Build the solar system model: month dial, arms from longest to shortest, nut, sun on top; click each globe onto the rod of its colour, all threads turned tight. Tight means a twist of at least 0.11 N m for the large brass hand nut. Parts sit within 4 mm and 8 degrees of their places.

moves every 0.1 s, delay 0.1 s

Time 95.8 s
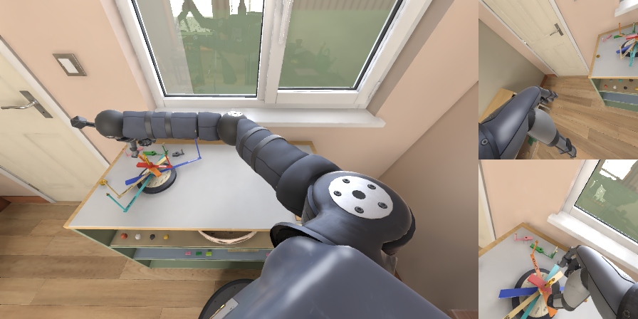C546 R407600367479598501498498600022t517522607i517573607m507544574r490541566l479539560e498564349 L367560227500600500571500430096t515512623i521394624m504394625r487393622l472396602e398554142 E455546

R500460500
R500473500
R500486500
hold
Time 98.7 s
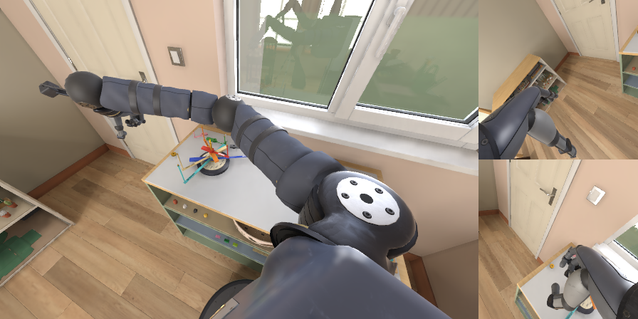C546 R407584367479598501498498600022t517522607i517573607m507544574r490541566l479539560e496557348 L367560226500600500571500430096t515512623i521394624m504394625r487393622l472396602e397556143 E455546

B500500567
B500500559
R502500501 B500500550
B500500540
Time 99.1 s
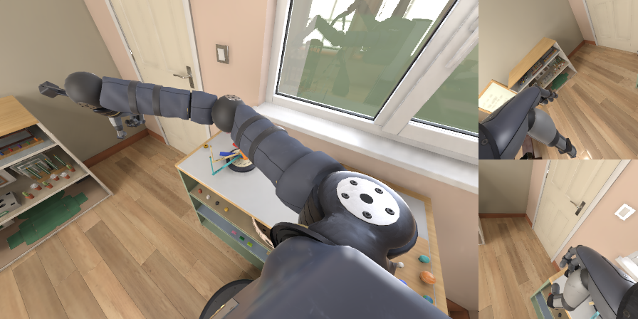C546 R406585367479598501498498600022t517522607i517573607m507544574r490541566l479539560e494557348 L367560226500600500571500430096t515512623i521394624m504394625r487393622l472396602e398556141 E455546

L501500502 B500500529
R501500502 B500500517
R502500502 L501499502 B501500505
B507500500
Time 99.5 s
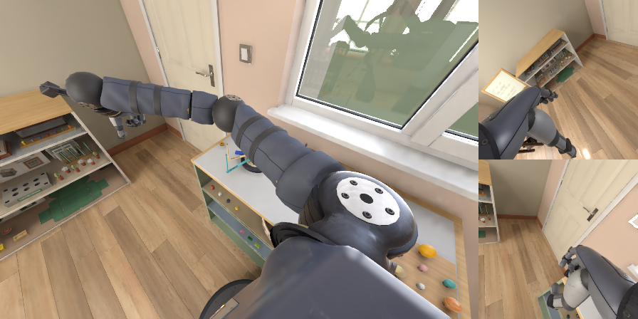C546 R407585367479598501498498600022t517522607i517573607m507544574r490541566l479539560e496557348 L367560226500600500571500430096t515512623i521394624m504394625r487393622l472396602e398555143 E455546

B517500499
B528500499
B538500500
B547500500
